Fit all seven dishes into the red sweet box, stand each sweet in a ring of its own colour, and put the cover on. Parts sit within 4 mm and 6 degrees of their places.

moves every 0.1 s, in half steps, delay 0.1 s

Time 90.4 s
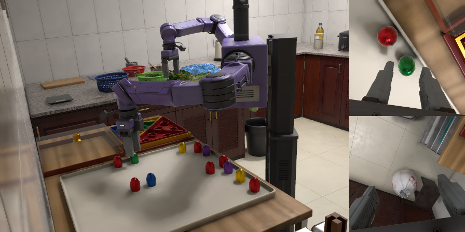C518 R490581662500600500450500414094e557524713 L456618505500600500533500595042e526556460

L502522501
L500514500
L500508500
hold
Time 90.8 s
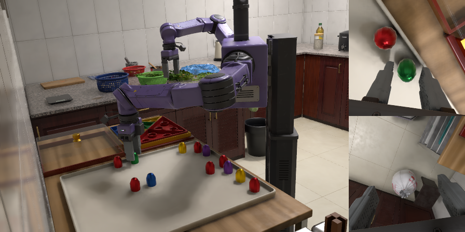C518 R490581662500600500450500414094e557524713 L456621505500600500533500595042e526557460

hold
L500500500500500500483
hold
hold
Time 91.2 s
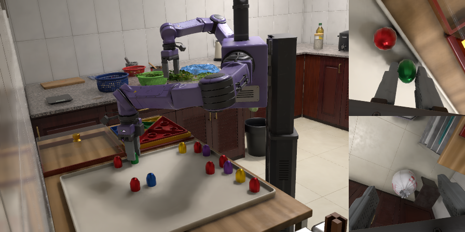C518 R490581662500600500450500414094e557524713 L456622505500600500533500595029e526557460

hold
L502498501
L501488506
L500476516
L501460541
L499450568e464498517
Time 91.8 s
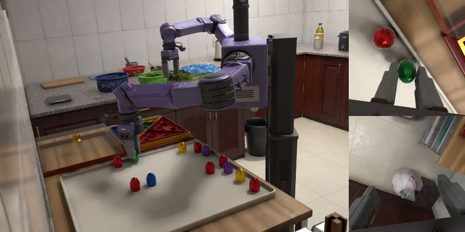C518 R490581662500600500450500414094e557524713 L456620506500600500532500595029e526557460

L500446597e445496525
L500450620e427494537
L501464634e419494548
L502480639
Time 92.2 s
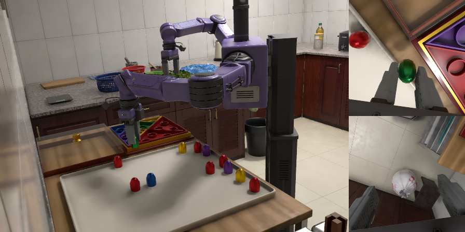C518 R490581662500600500450500414094e557524713 L455612522500600500533500595029e518556463

L502492639
L502496639
L502498639e417494582
L502500639e420494592
